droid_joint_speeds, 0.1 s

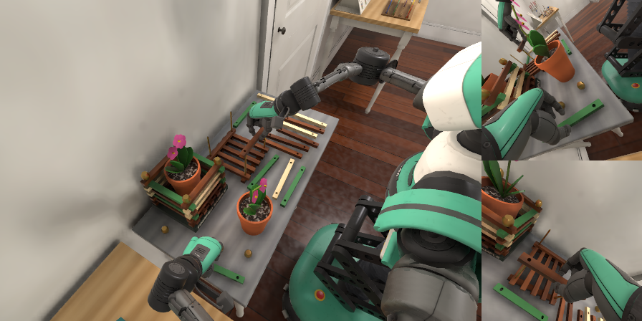R joints 97 19 -79 103 50 -92 76, 525 53 953, 4 1 -100, 100 7 4, 3, tips 16 34 124, 17 60 125, 7 45 63, -10 43 56, -22 42 51. L joints 70 94 -71 98 128 -69 -82, 409 414 841, -1 0 -100, -25 97 1, 11, tips 15 -29 124, 15 -65 125, 6 -43 74, -10 -40 66, -21 -39 60. Torso joints 188. Base. Camera 242 513 1514, 37 -49 -79, -80 -60 0

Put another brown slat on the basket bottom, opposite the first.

[-0.04, 0.03, -0.21, 0.03, -0.08, 0.16, 0.13, 1.00, 0.000, 0.000, 0.000, 0.000, 0.000, 0.000, 0.000, 0.000, 0.000, 0.000, 0.000, 0.000, 0.000, 0.000, 0.000, -0.01, -0.01, -0.01, -0.02, 0.00, 0.01, -0.02, 0.89, 0.000, 0.000, 0.000, 0.000, 0.000, 0.000, 0.000, 0.000, 0.000, 0.000, 0.000, 0.000, 0.000, 0.000, 0.000, 0.005, 0.000, 0.000, 0.00]
